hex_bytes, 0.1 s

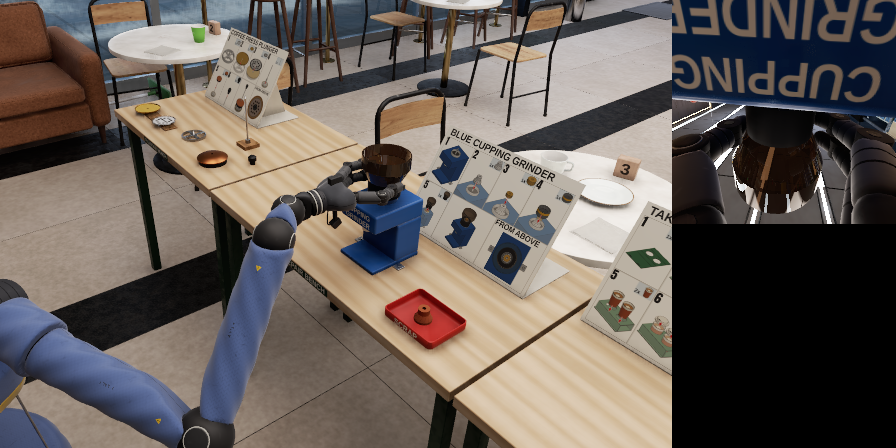R 128 680 1285, 83 -5 55, -55 0 83, 81, tips 0 -56 177, 15 44 178, -15 52 178. Base. Camera 1683, 1 53 84, 100 -2 0

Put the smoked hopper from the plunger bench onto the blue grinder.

81A7FE7F68008008008FA800800800800800800800800800800800800
